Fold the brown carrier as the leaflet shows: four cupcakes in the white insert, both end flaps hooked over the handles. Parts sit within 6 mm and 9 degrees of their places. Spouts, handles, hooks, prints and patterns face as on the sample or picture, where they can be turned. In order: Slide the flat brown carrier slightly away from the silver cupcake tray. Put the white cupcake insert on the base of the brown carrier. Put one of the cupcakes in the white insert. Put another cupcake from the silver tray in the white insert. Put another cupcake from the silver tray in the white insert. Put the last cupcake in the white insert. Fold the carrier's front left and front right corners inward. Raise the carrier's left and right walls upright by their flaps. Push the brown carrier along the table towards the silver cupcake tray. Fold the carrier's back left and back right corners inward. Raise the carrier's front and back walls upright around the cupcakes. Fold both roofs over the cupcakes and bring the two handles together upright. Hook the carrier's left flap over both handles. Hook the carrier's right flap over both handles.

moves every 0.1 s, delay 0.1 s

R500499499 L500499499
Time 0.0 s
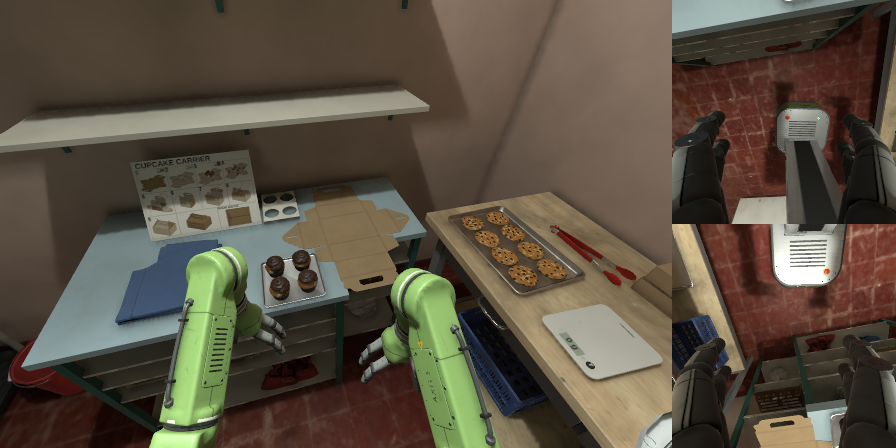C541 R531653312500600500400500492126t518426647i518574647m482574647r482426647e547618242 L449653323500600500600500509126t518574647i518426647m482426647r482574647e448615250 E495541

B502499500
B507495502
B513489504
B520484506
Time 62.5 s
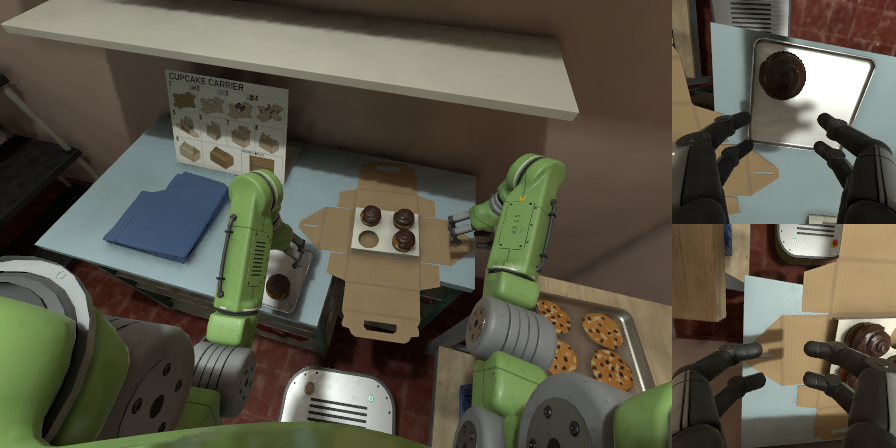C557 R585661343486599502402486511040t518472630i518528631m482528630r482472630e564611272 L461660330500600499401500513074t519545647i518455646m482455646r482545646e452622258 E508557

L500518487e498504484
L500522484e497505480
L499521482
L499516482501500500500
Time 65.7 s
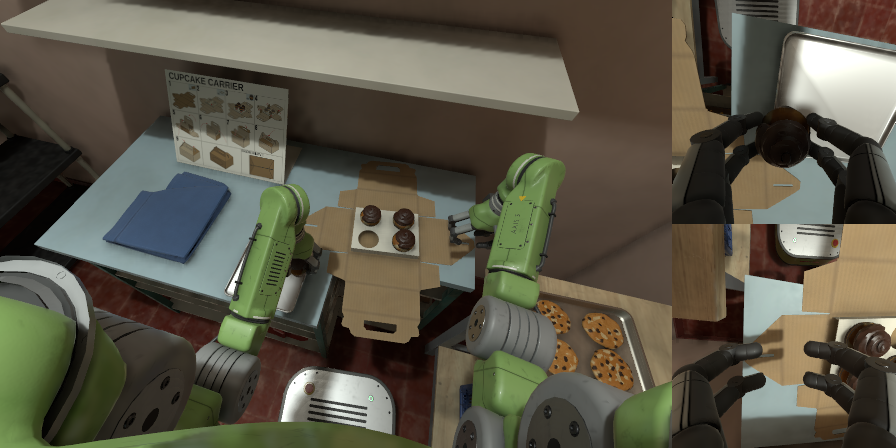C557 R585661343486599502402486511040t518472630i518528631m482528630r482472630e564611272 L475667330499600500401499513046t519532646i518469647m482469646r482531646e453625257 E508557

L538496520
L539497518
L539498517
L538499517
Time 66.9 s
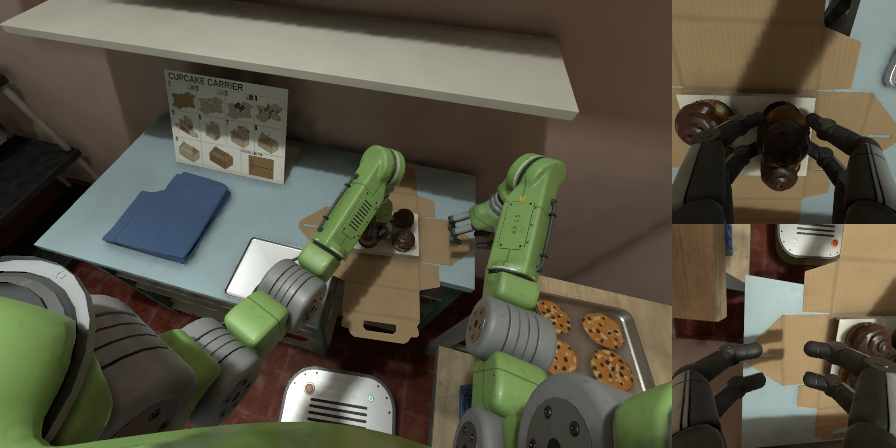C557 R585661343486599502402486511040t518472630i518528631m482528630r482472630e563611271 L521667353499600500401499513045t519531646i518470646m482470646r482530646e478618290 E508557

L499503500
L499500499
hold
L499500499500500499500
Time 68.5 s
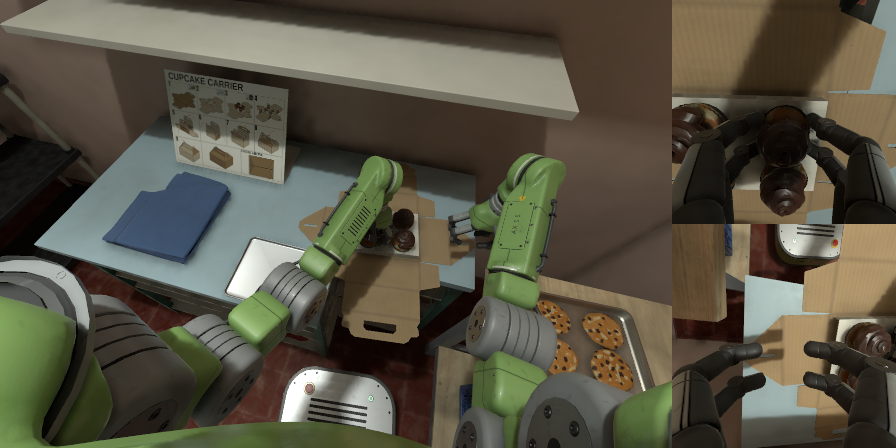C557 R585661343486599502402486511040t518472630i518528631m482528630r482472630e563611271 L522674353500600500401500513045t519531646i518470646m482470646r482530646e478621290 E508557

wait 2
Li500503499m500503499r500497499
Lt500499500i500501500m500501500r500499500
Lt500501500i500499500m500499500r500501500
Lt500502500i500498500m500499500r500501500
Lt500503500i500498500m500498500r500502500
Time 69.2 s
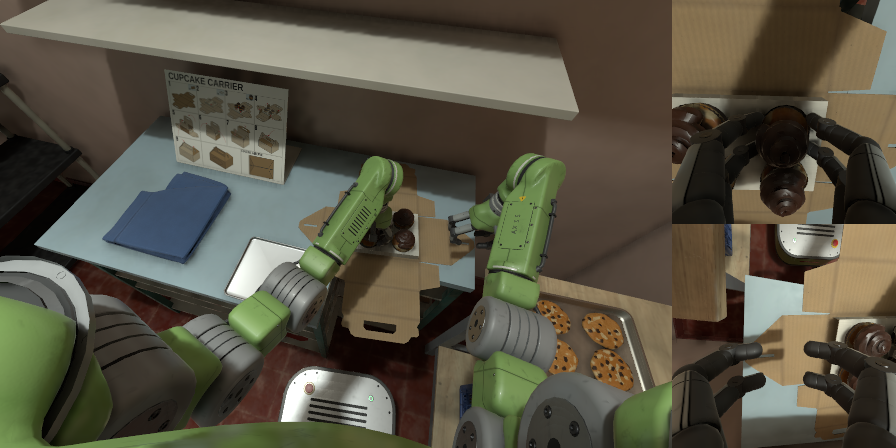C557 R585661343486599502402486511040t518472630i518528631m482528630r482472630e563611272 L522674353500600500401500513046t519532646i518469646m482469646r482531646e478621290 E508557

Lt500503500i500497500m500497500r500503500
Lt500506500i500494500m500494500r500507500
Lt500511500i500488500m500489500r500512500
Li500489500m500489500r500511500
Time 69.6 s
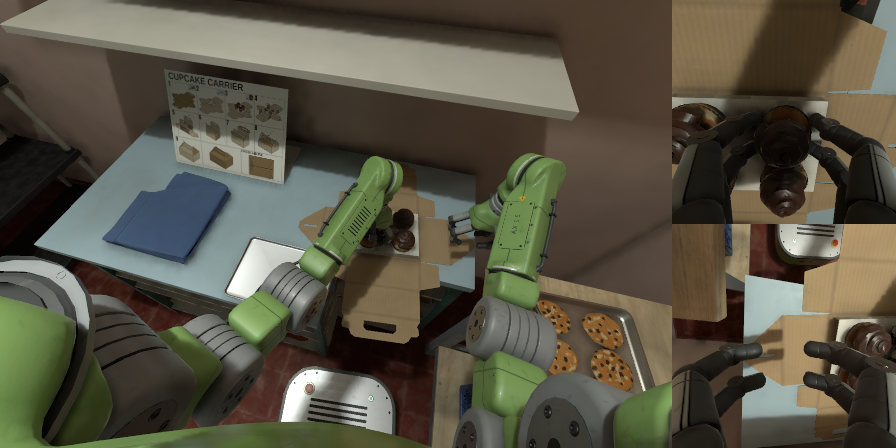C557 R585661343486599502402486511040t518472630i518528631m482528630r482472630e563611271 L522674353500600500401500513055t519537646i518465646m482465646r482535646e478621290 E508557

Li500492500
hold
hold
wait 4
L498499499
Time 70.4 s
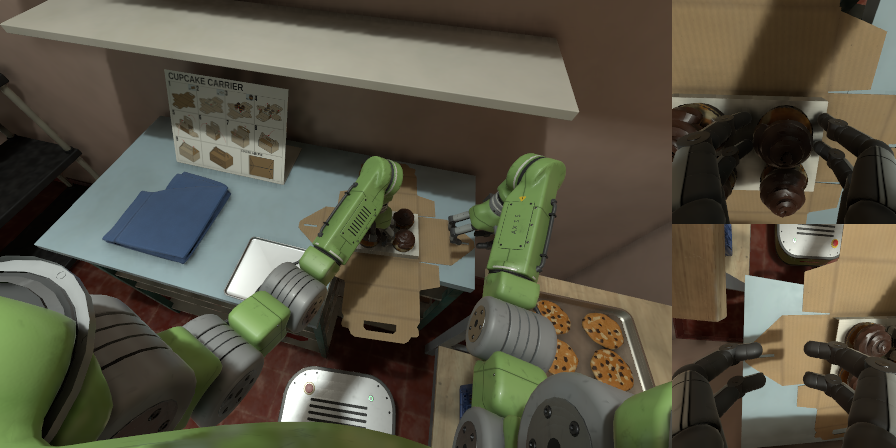C557 R585661343486599502402486511040t518472630i518528631m482528630r482472630e563611271 L522674353500600500401500513073t519545646i518456646m482455646r482544646e478621290 E508557

hold
hold
hold
L499495499
L499489499
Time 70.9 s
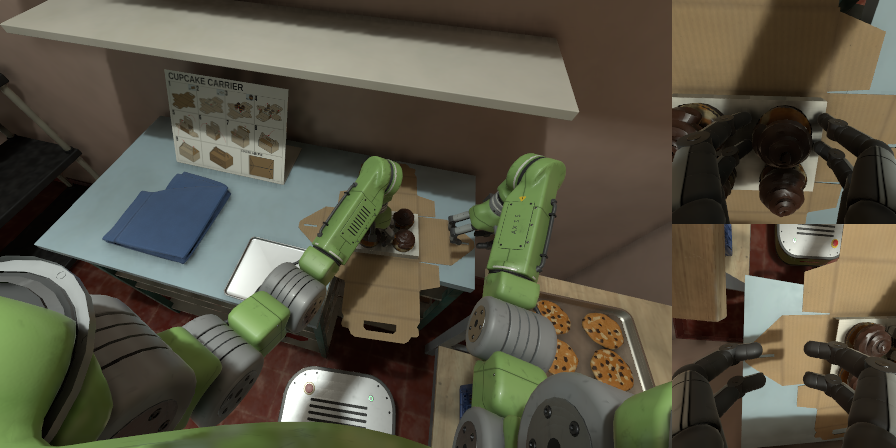C557 R585661343486599502402486511040t518472630i518528631m482528630r482472630e563611271 L522674353500600500401500513073t519545646i518456646m482455646r482544646e478621290 E508557

L499480499
L499472499
L499467499
L499469500
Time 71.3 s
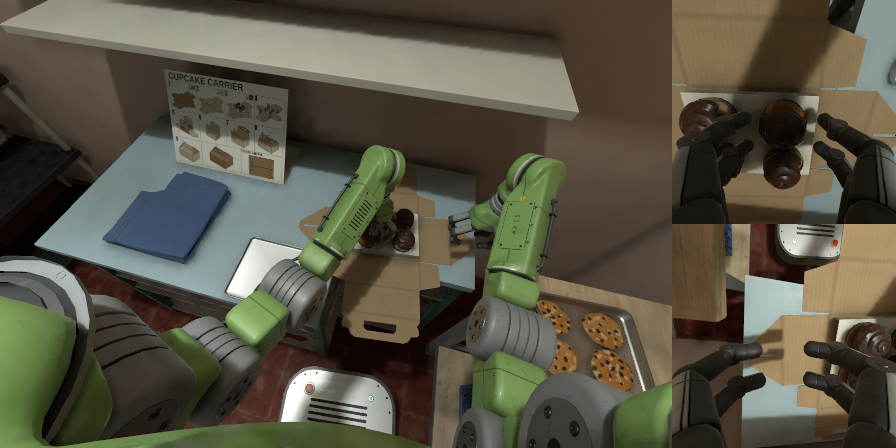C557 R585661343486599502402486511040t518472630i518528631m482528630r482472630e563611271 L522664353501600500401501513073t519545646i518456646m482455646r482544646e478619290 E508557

L499477500
L499485499
L499493499
hold
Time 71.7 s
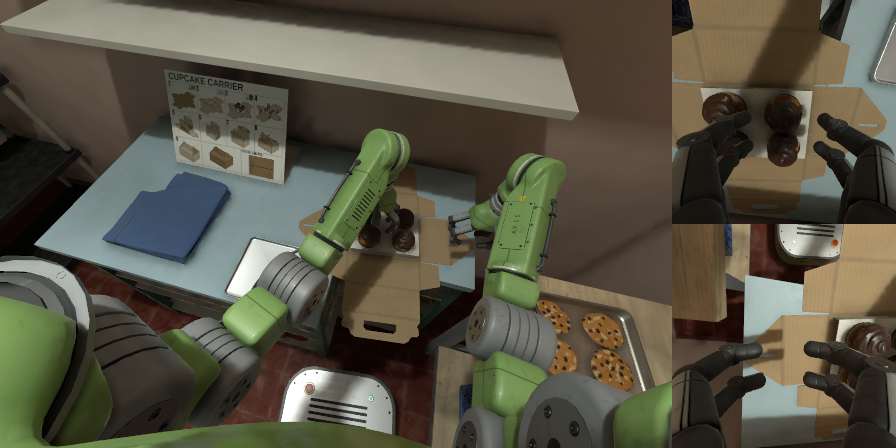C557 R585661343486599502402486511040t518472630i518528631m482528630r482472630e563611271 L522656353500600500401500513073t519545646i518456646m482455646r482544646e479614292 E508557

L499499499
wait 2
Lt500505501i500495501m500495501r500505501
Lt500514502i500486502m500486502r500514502
Lt500521502i500477501m500477501r500523501
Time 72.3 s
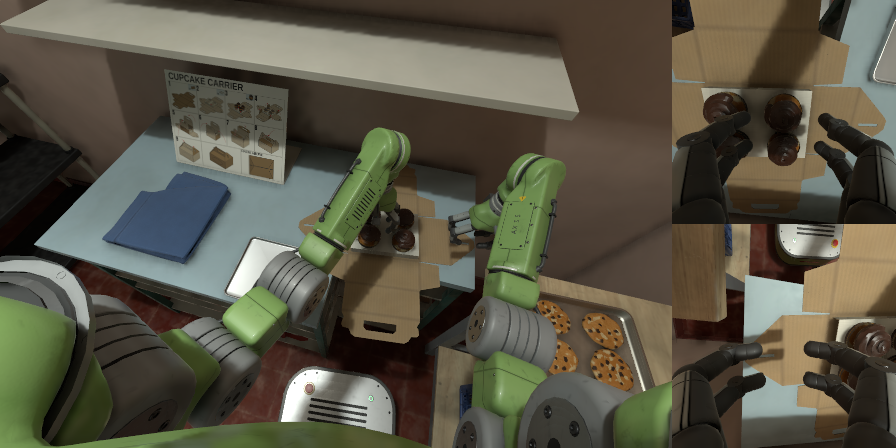C557 R585661343486599502402486511040t518472630i518528631m482528630r482472630e563611271 L522656353500600500401500513078t519547647i518453647m482453647r482547647e479614292 E508557

Lt500523499i500476499m500476499r500524499
Li500483498r500517498
Lt500509499
Lt500503499
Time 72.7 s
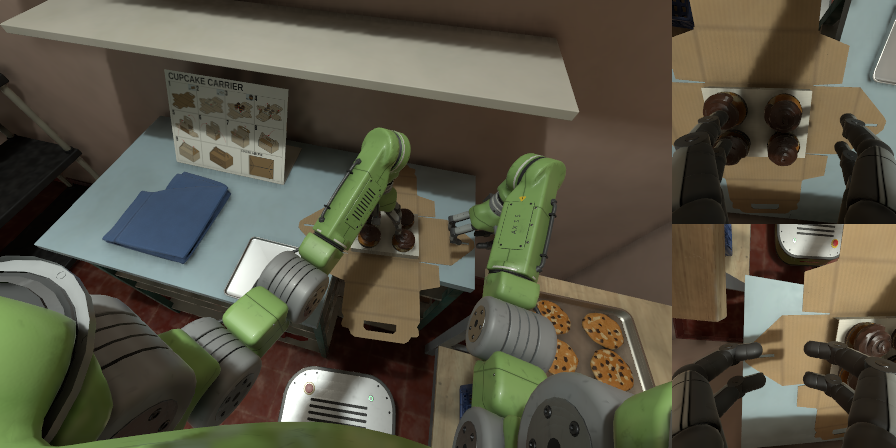C557 R585661343486599502402486511040t518472630i518528631m482528630r482472630e563611271 L522656353500600500401500513126t519572647i518427647m482428647r482572647e479614292 E508557

Lt500501500
Lt500494500i500503500m500503500r500497500
R498500498 L497499498t500489500i500509500m500509500r500491500
R496501496 L495499496t500488500i500512500m500512500r500488500
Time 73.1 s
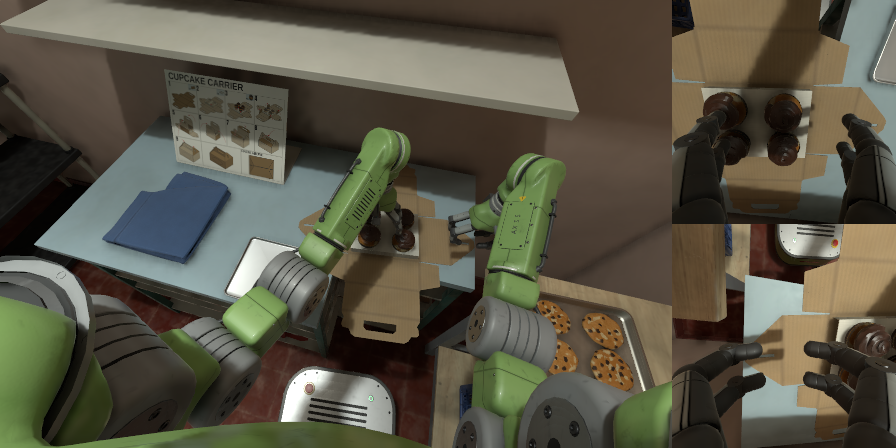C557 R585661343486599502402486511040t518472630i518528631m482528630r482472630e563611271 L522656353500600500401500513126t519571647i518428647m482428647r482572647e479614292 E508557

R493501494 L491500494500500499500t500491500i500511500m500511500r500488500
R490502493 L487499492500500498500t500494500i500511500m500511500r500489500
R487504490500501500500 L483500489500500497500t500495500i500511500m500511500r500489500
R485505488 L479500488500500497500t500495500i500511500m500511500r500488500
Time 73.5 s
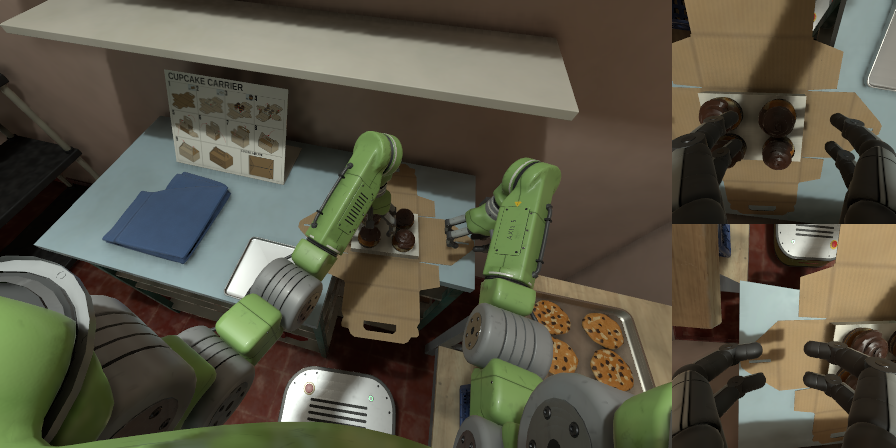C557 R582662341486599502402486511040t518472630i518528631m482528630r482472630e562612269 L518656351502600500401502513100t519559647i518442647m482443647r482557647e476615289 E508557

R482507486 L476500486499500497500t500494500i500511500m500511500r500488500
R481507485500501500500 L474500484499500496500t500493500i500511496m500511495r500488495
R481508485e495506491 L474501484499500496500t500492500i500511492m500511491r500488490e480504481
R482508485 L475502484499500497500t500492500i500512486m500512486r500488485
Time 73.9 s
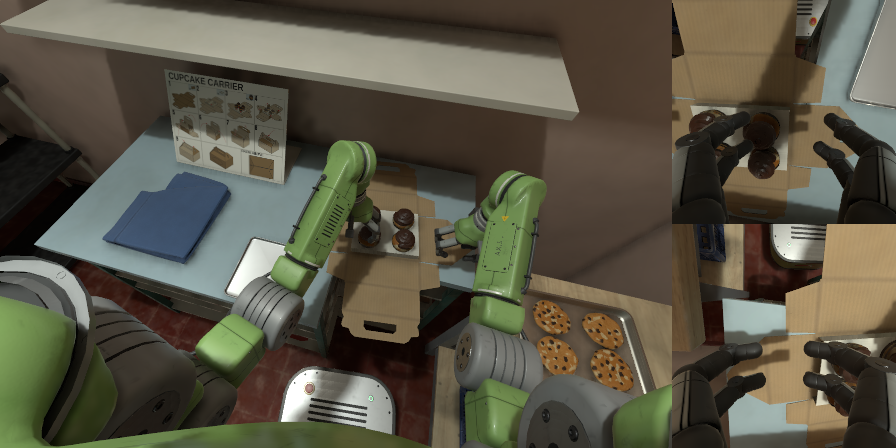C557 R575665335486599502402486512040t518472630i518528631m482528630r482472630e558616263 L508656345508600500401508513078t519551647i518457645m482457645r482542644e469619282 E508557

R485509487 L479504487499500497500t500491496i500512487m500512488r500489488
R488509490500501500500 L483507489t500491492i500509491m500504493r500497493
R491507493 L488508492500500499500t500491489i500503497m500503497r500497498
R494507495 L492509494500500499500t500488487i500502499m500503499r500498499
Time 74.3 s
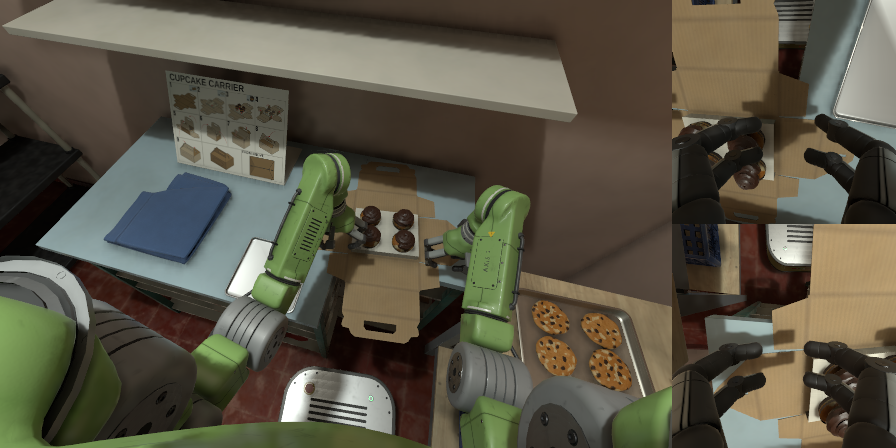C557 R569670331486599502402486513040t518472630i518528631m482528630r482472630e555620257 L500659340512599499402512513053t519539642i518470631m482469632r482531631e462622275 E508557

R496506496 L494510496499500499500t500489493i500503499m500502499r500496499
R496505497 L495509497t500491500i500515495m500513495r500486495
R497505497 L496510497t500504502i500501500m500501500r500499500
R498505497 L497510498t500502497
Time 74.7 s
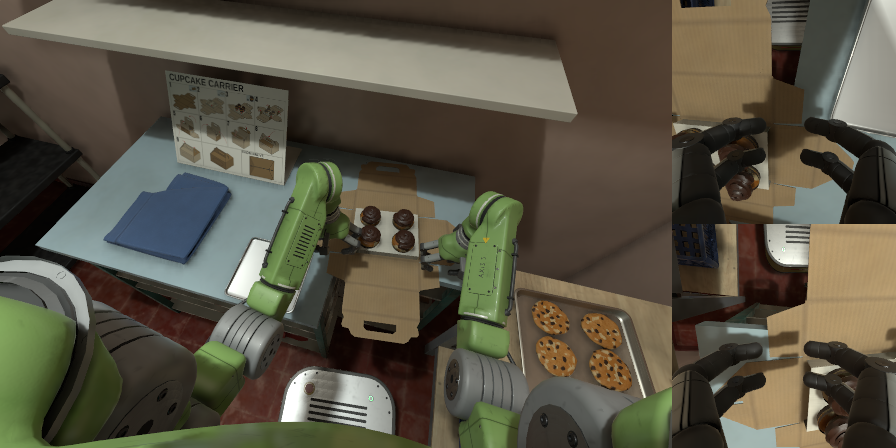C557 R567673329486599502402486513040t518472630i518528631m482528630r482472630e554621254 L498663338513599498402514513033t519527634i518478629m482476629r482523628e460625272 E508557

R498505497 L499511498t500501496
R498505498 L499511499t500497497
R499505499 L499511499500500499500t500496499i500508497m500509497r500492497
R500504500 L500510500t500499500i500499500m500499500r500501500
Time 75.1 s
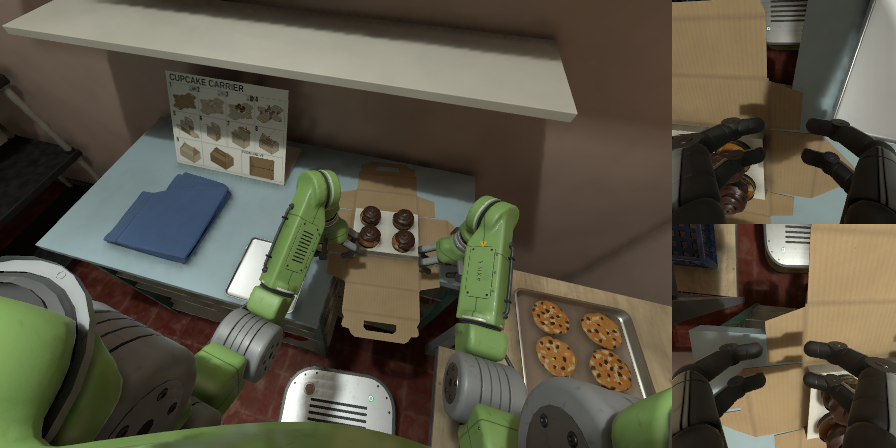C557 R566675329486599502402486513040t518472630i518528631m482528630r482472630e553622254 L497668338513599498402514513040t519529631i518473630m482472631r482527630e460627271 E508557

R500505499 L500510499
R500505499 L499511499t500501500m500495501
R500504499 L499511499
R499504499 L499510499
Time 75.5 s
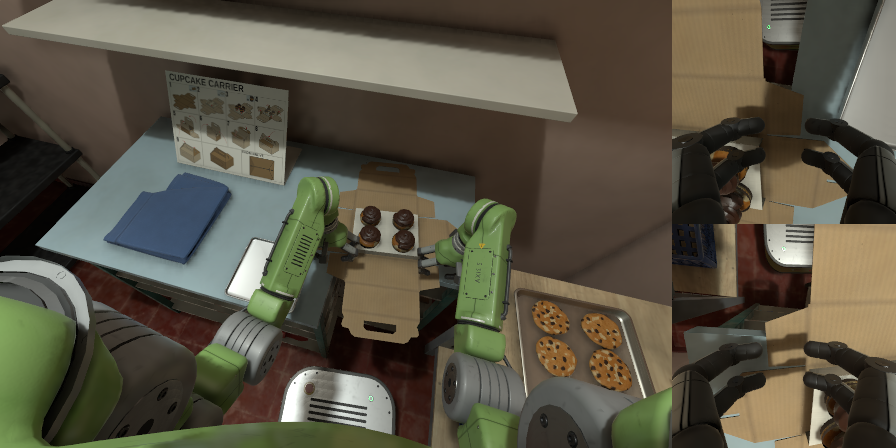C557 R566677329486599502402486513040t518472630i518528631m482528630r482472630e553623253 L497673338514599498402514513039t519528631i518473630m482472630r482527630e459629270 E508557

R499505499 L500510499
R500505499 L500510499
R500504500 L500511499
R500504499 L499510499
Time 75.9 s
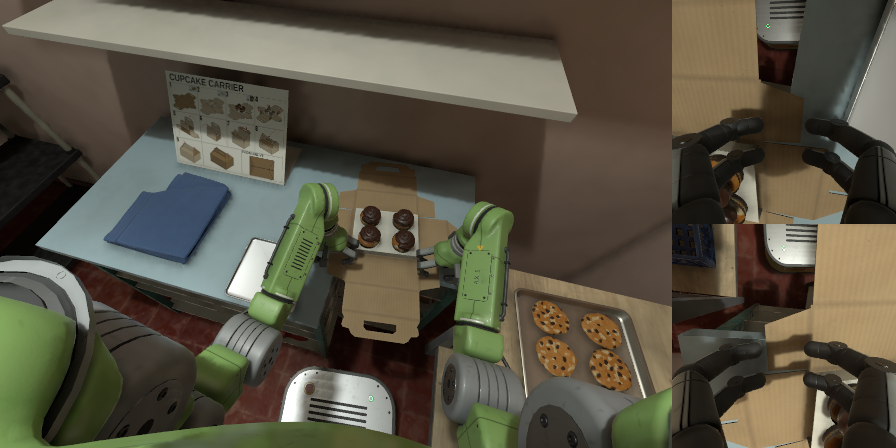C557 R566680328486599502402486513040t518472630i518528631m482528630r482472630e553624253 L497678338514599498402514513040t519528631i518472630m482472630r482528630e459631270 E508557

R500503499 L499508499
R499502499 L499505499
hold
hold
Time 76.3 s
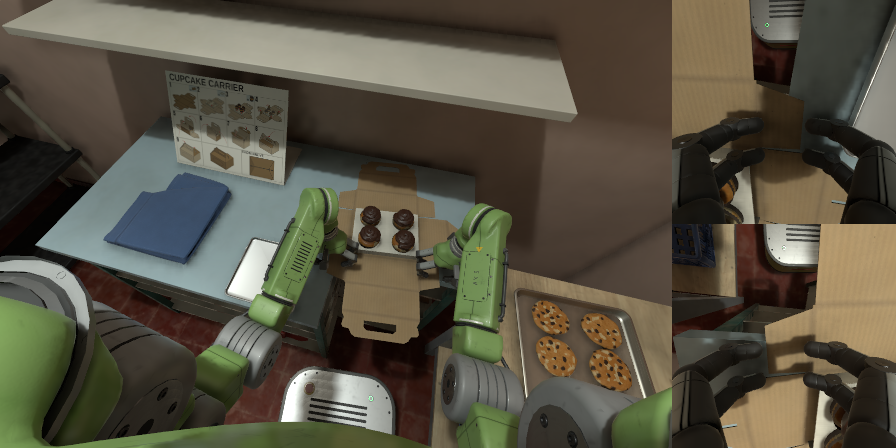C557 R566681329486599502402486513040t518472630i518528631m482528630r482472630e553625253 L497681338514599498402514513040t519528631i518472630m482472630r482528630e459632269 E508557

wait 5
R499502500 L500502499
R499504500 L500505499
R499506499 L500506500
R499507499 L501506500
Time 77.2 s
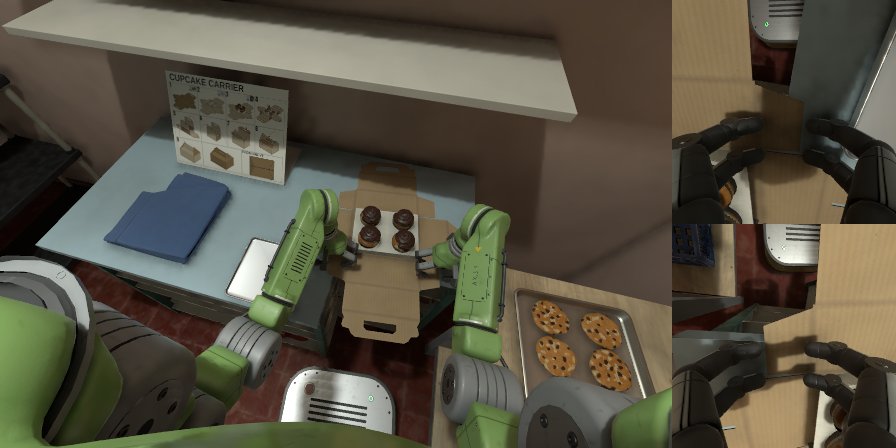C557 R566682329486599502402486513040t518472630i518528631m482528630r482472630e553625253 L497682338514599498402514513040t519528631i518472630m482472630r482528630e459633269 E508557

R498506500 L501506499
R498505500 L500506499
R499503499
hold
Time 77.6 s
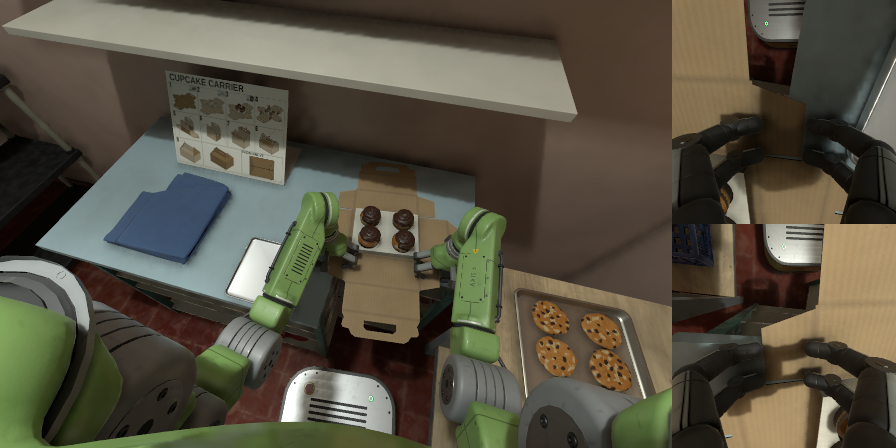C557 R566685329486599502402486513040t518472630i518528631m482528630r482472630e553626253 L497685338514599498402514513039t519528630i518472630m482472630r482528630e459633269 E508557

Rt500500501r500500501 Lr500501501
hold
L500502499
R497501499r500499501 L502502498r500501502
R495501499 L504501498t500501502
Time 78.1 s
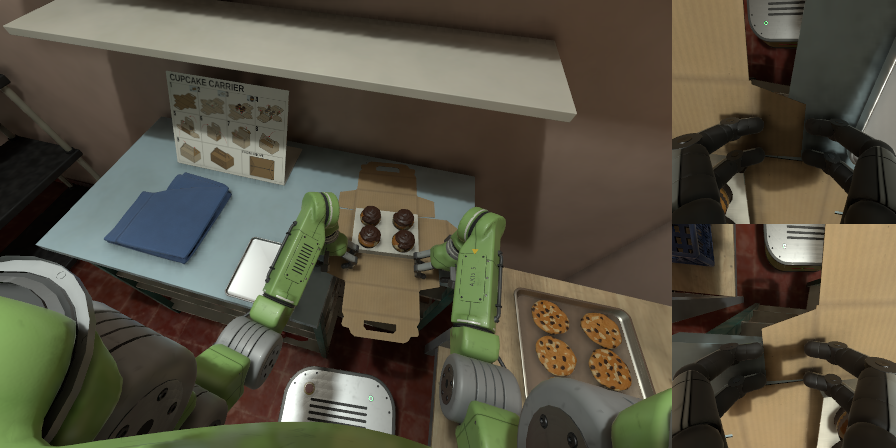C557 R566685329487599502402487513039t518472630i518528631m482528630r482473630e553626254 L498685338514599498402514513040t519528630i518472630m482472630r482528630e459633270 E508557

R495501499t500500501r500499501 Lr500501502
L502501498
R497499499 L501500498
R497496499t500502501 L501497498t499498500
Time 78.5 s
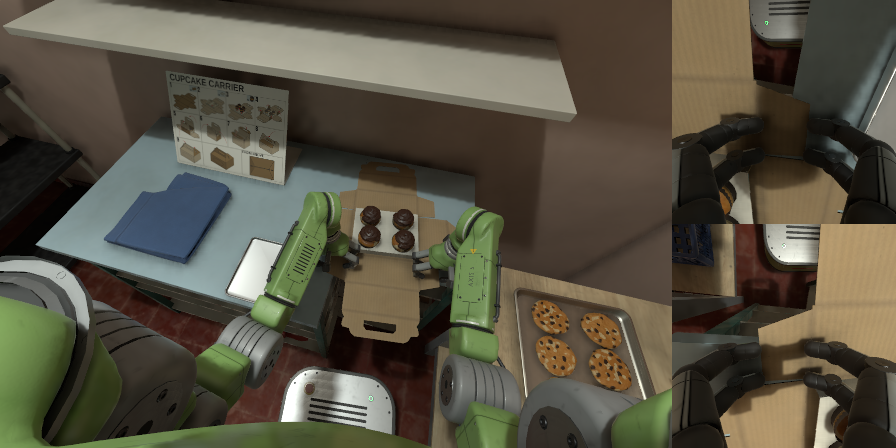C557 R565684329487599502402487513041t518470631i518528631m482528630r482471631e553626254 L498684338514599498402514513042t519530631i518472630m482472630r482529631e459633270 E508557

R497493499r500501500 L501493498r500499500
R497489499t499500500i500497499m500498500r500504499 L502489498t500501500i500502500m500502500r500496499
R494485499t500505498i500489496m500490497r500512496 L505485498t501495498i500510497m500510497r500488495
R491483500t500510495i500482492m500483493r500519491 L508483498t501490496i500517493m500517493r500481491
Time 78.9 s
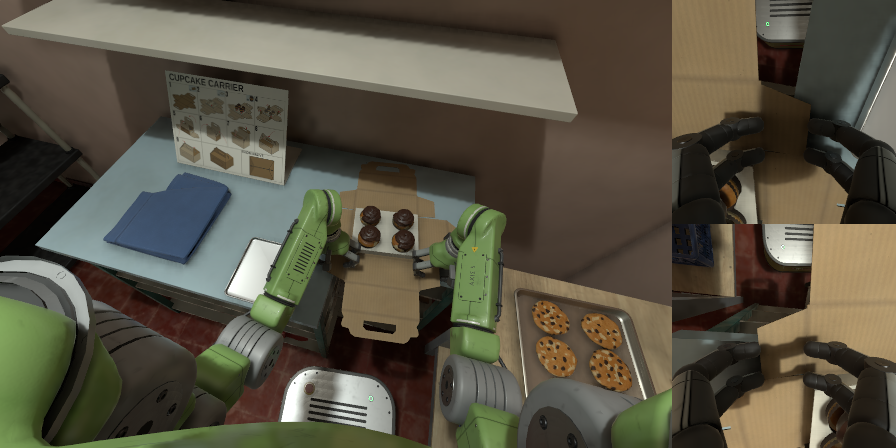C557 R564681329487599502402486513041t518469632i518526630m482527630r482470632e553625253 L499681338514599498402514513042t518531632i518473630m482473630r482530632e459633269 E508557

R489486500t500512495i500483492m500483492r500522490 L510485498t500487495i500517492m500518492r500478489
R489491500t500510496i500491497m500491497r500517494 L510490497i500511496m500511496r500481493
R497500499t500501501i500501502m500501502r500506501 L503499499t500498502i500501502m500501502r500491499
R507505499t500492503i500518507m500517507r500484508 L493504501t500506503i500485507m500485507r500513507
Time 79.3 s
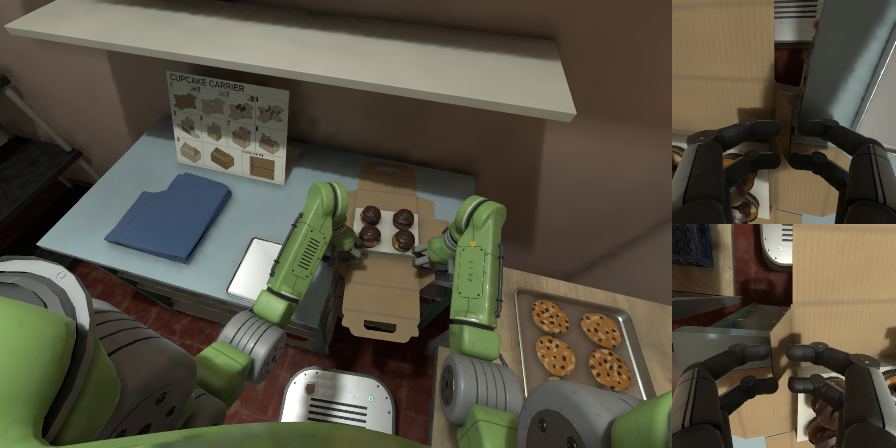C557 R561675330487599502402486513013t518481627i518510624m482511624r482488623e553623254 L502676338514599498402514513012t518519627i518490623m482490624r482512623e461631271 E508557

R511513498r500479509 L488511501t500509503i500482506m500482506r500521508
R510518497t500494503i500514504r500482506 L488517500i500485504
R506518497t500498501r500495501 L491518500t500504501r500507501
R503514498t500499501r500502499 L496514499t500502501r500500499
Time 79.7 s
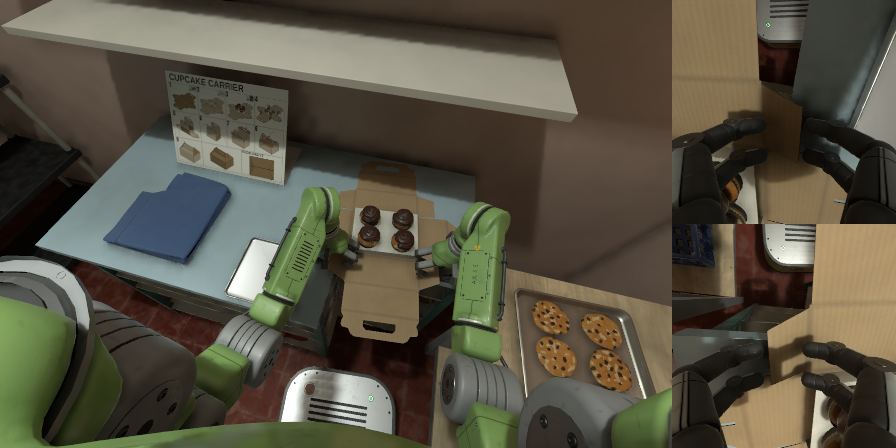C557 R566681329486599502402486513038t518472631i518527630m482527630r482468632e553625253 L498682338514599498402514513037t518527630i518474630m482474630r482530632e459632269 E508557

R501507499 L499507499r500498499
hold
Rt500500499 L499500499
L499500499t500499499
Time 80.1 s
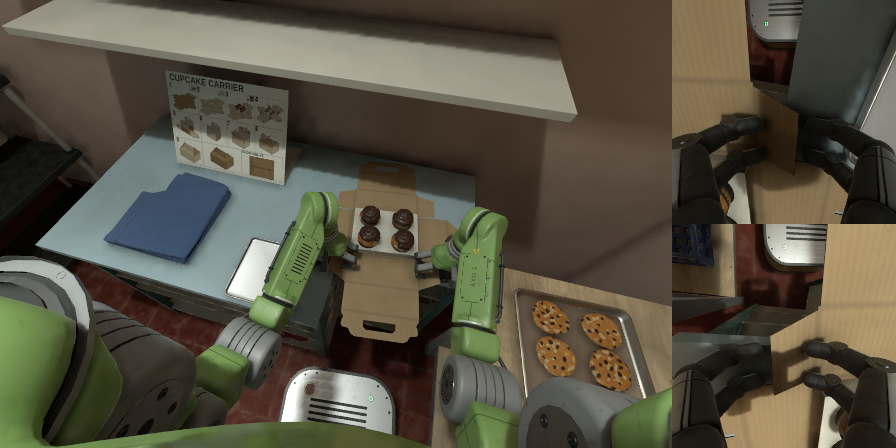C557 R566684329486599502402486513040t518472631i518528630m482528630r482471631e553626253 L497684338514599498402514513041t518529631i518472630m482472630r482529631e459633269 E508557

hold
hold
R500500499
R498500499 L501500500
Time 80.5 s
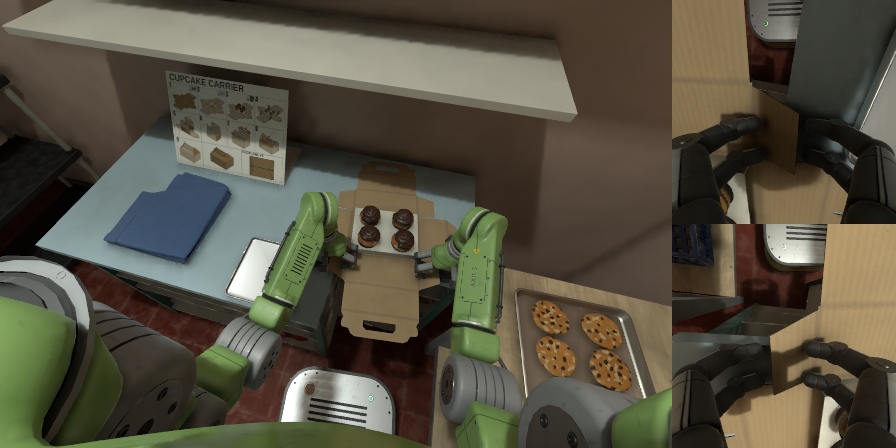C557 R566684329486599502402486513040t518472630i518528630m482528630r482471631e553626253 L497685338514599498402514513040t518528630i518472630m482472630r482528630e459633269 E508557

R494499501 L504499500
R490496501 L507496499
R488492501 L509492498
R486487501 L512487497
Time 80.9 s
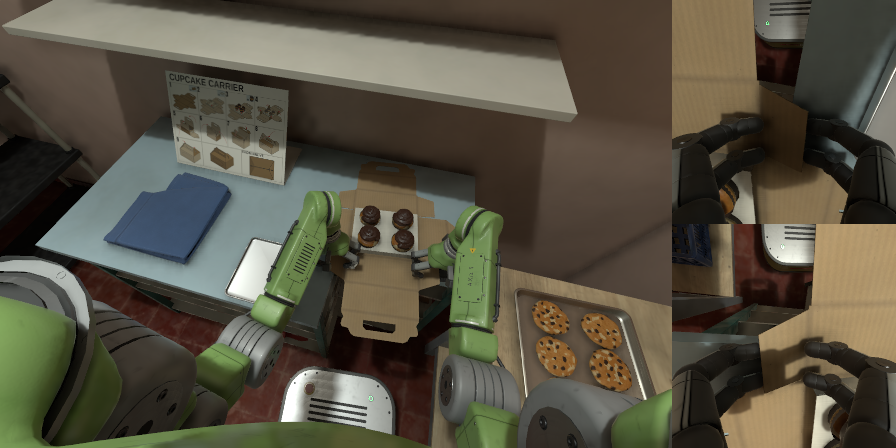C557 R563683329486599502402486513040t518472630i518528630m482528630r482472631e553626253 L499684338514599498402514513040t518528630i518472630m482472630r482528630e459633269 E508557

R484483502 L516483497
R480482502 L520482497
R476484502 L523484496
R476489502 L523488496
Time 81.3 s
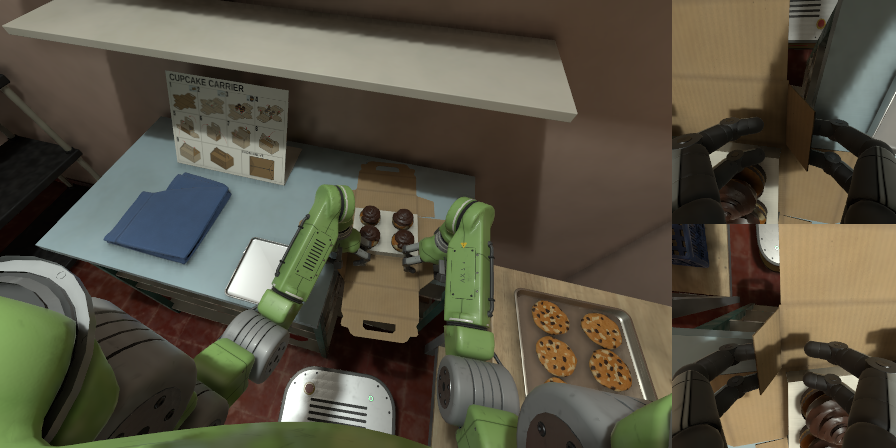C557 R556677330487599502402486513040t518472630i518528630m482528630r482471631e552625253 L507677337514599498402514513040t518528630i518472630m482472630r482528630e462631271 E508557

R479495502e497496502 L520495496e505499504
R485503502r500501500 L514503497t500500501
R492511501 L508511498
R496516499 L503516499
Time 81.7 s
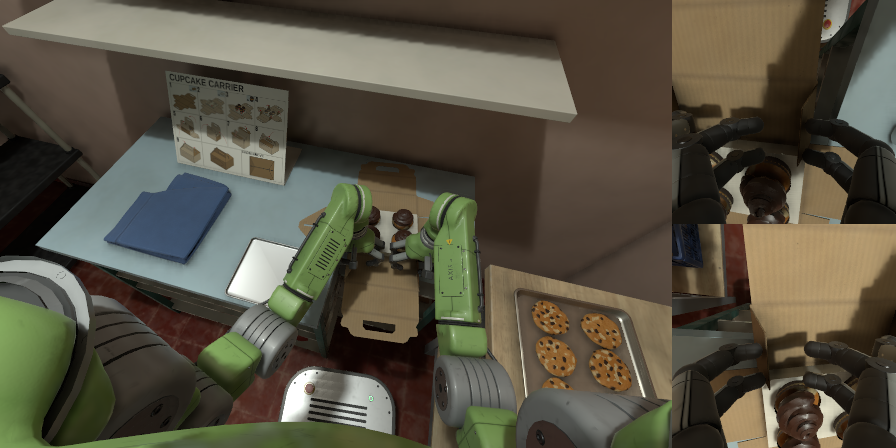C557 R548676332487599502402486513040t518472630i518528630m482528630r482472631e550624254 L514676336514599498402514513040t518528631i518472630m482472630r482528630e465631273 E508557

R498516499 L501517499
R499514499 L500514499
R499512499 L500511499
R499508499 L500508499
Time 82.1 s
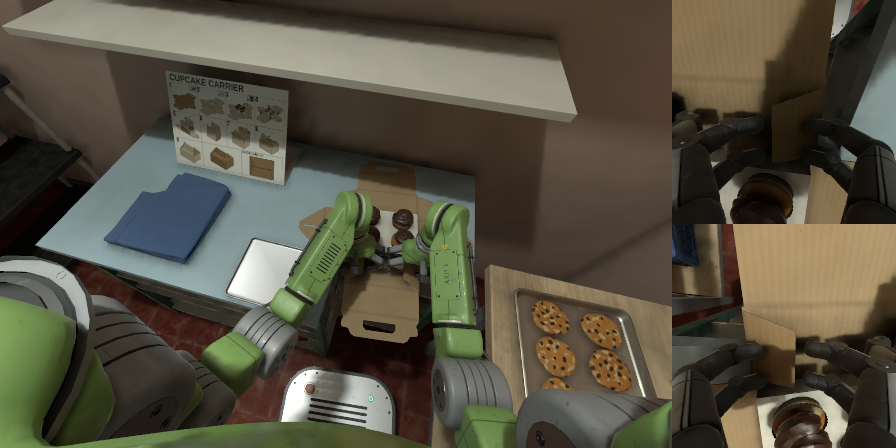C557 R547683332486599502402486513040t518472630i518528630m482528630r482473630e550626253 L515683336514599498402514513040t518528631i518472631m482472630r482528630e465632273 E508557

Rr500499500
hold
Lr500500501
Rt500501501r500499501
hold
R499501499t501501501r500498502 Lt500501500
R501500499 L498500499
R503496498 L496497499
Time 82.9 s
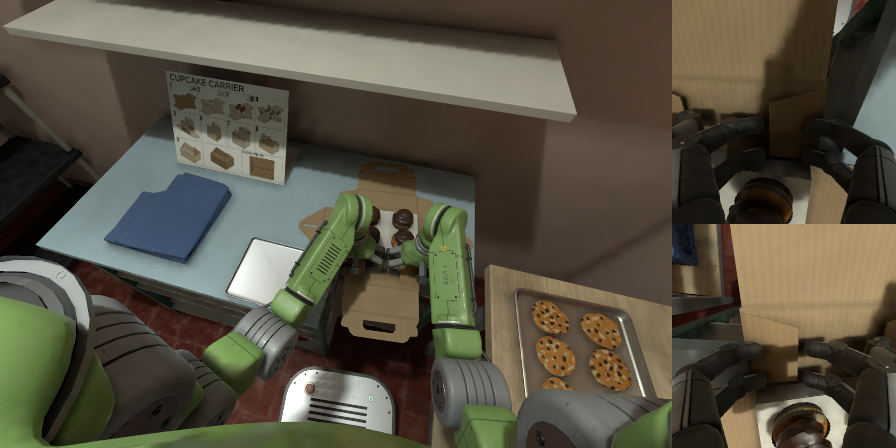C557 R547684332487599502402486513040t518472630i518528630m482528630r482473630e550627254 L515684336514599498402514513040t518528630i518472630m482472630r482528630e465633273 E508557

R506492498 L493492500
R508488498 L492488501r500501501
R509485498t499499500 L490485500
R510482497r500500499 L489481500
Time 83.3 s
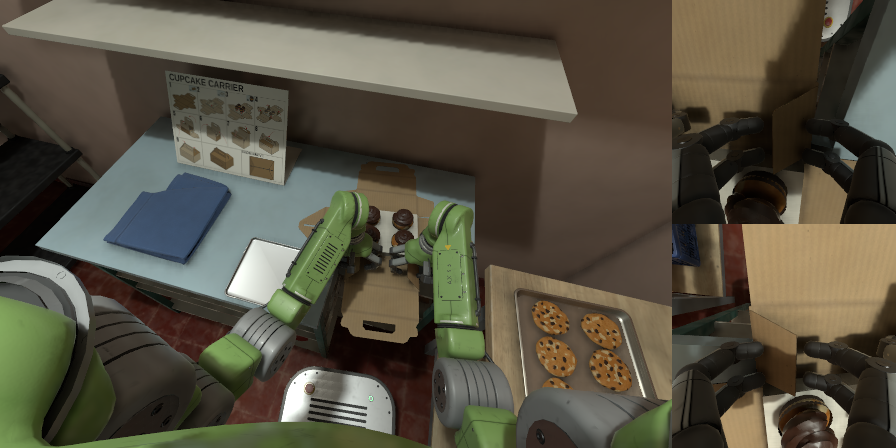C557 R549681331486599502402486513039t519473631i518528630m482528630r482471631e550626253 L513681336514599498402514513040t518528630i518472631m482472630r482528631e464632272 E508557

R514475498r500501499 L486476502
R519469500 L481469505
R528473504 L473473512r500500499
R540486510 L463486521
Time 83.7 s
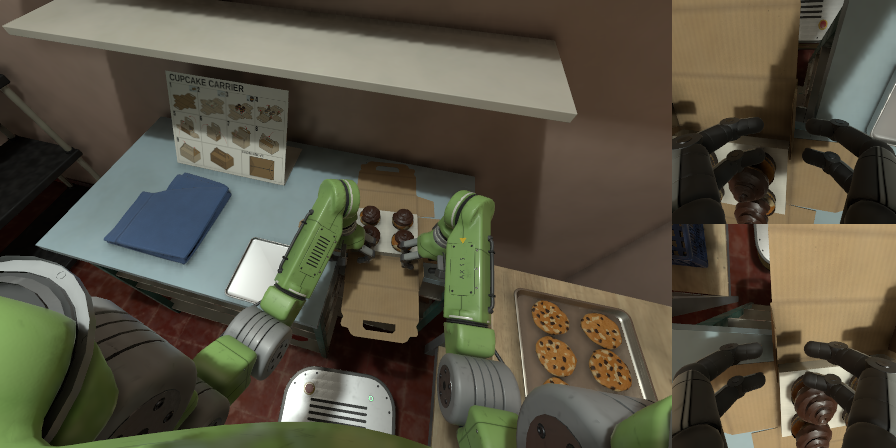C557 R556671331486599502402486513040t518472631i518528630m482528630r482472631e552622254 L507671338514599498402515513040t518528630i518472631m482472630r482528631e463630273 E508557

R547498516 L459498529
R548504522 L460504534t500499500
R545507527 L465507538
R541509531 L469509541
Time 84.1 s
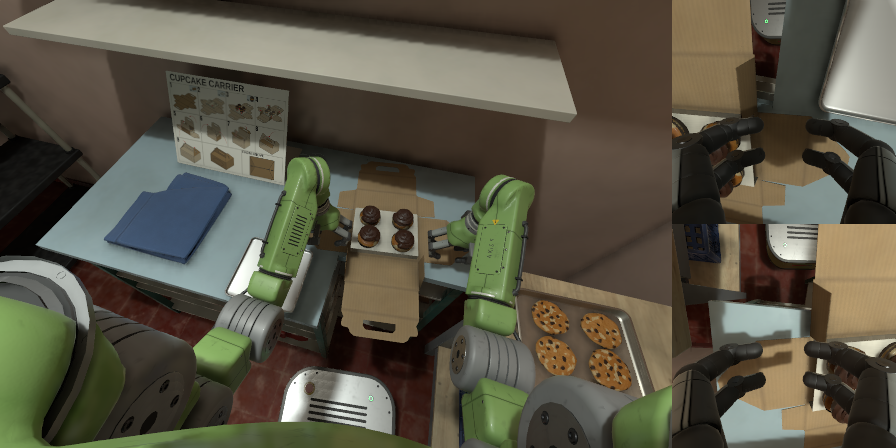C557 R575668338486599502402485513040t518472631i518528630m482528630r482472631e558618265 L490668349515599498402515513040t518528630i518472631m482472630r482528630e460627279 E508557

R538510533e513497521 L472510542501500501500e495487532
R536510533e523487536 L473510540
R530512528 L478511534
R520515520 L485515524
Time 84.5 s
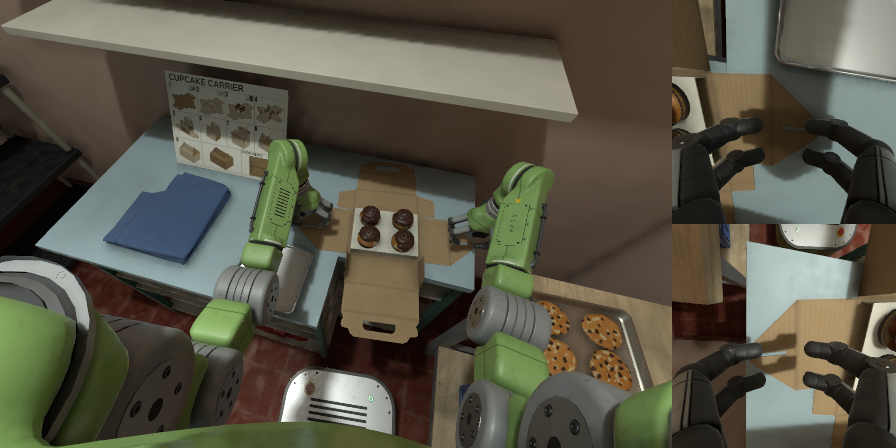C557 R592673351486599501402486513040t518472631i518528630m482528630r482472631e568614280 L478673367514599497402514513040t518528630i518472631m482472630r482528630e457622293 E508557

R510517511 L492517513
R502515504 L497516503
R499511499 L500510499
L501504498
